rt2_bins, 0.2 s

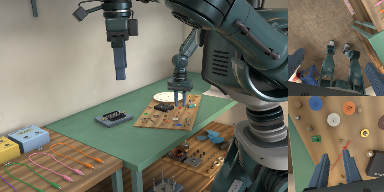R 162 -487 73, 0 0 -100, 92 -40 0, 25. L 392 140 410, 0 0 -100, 0 -100 0, 110. Base. Camera 352 837 571, -1 -95 -32, -100 3 -5

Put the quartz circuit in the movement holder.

0 125 135 129 128 128 188 198 128 128 128 128 128 128 0 128 128 128
